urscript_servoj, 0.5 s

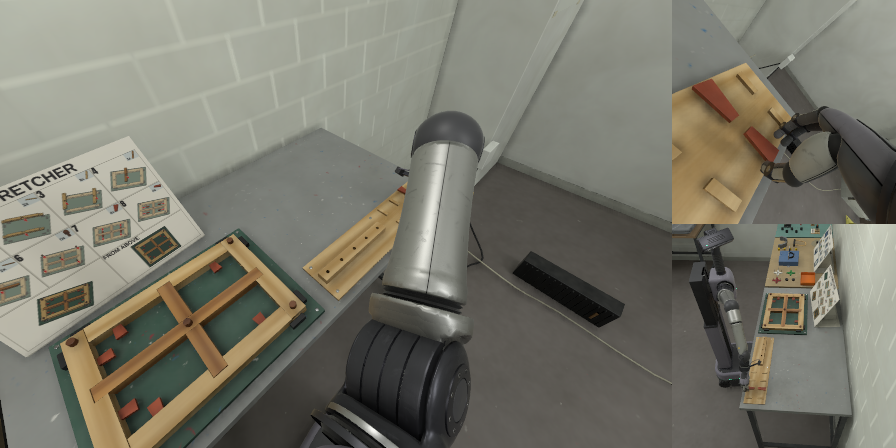R joints 150 58 -60 73 -49 -16 71, 188 -729 28, 0 0 -100, -18 -98 0, 31, tips 12 17 104, 21 61 106, 5 61 105, -9 34 56. Torso joints 776. Base. Head -56 48. Camera 94 -69 589, 37 -55 -75, -83 -56 0
servoj([2.6164, 1.0112, -1.0476, 1.2727, -0.8507, -0.2854, 1.2383])
rq_move(157)
set_thumb([0.012, 0.017, 0.104])
set_index([0.021, 0.061, 0.106])
set_middle([0.005, 0.061, 0.105])
set_ring([-0.009, 0.034, 0.056])
set_torso([0.776])
set_base([0.000, 0.000, 0.0000])
set_head([-0.9809, 0.8388])

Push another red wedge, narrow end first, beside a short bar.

servoj([2.5561, 1.0237, -1.0183, 1.2671, -0.8550, -0.2592, 1.2691])
rq_move(156)
set_base([0.000, 0.000, -0.0001])
